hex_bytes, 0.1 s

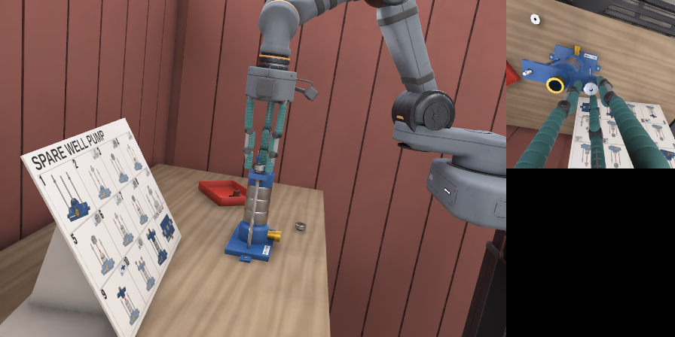R 41 197 903, 0 100 0, 75 0 -66, 36. Base. Camera 410, 3 23 97, 99 -13 0

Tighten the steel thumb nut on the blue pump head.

8047FE7F57F77FE58DB73800800800
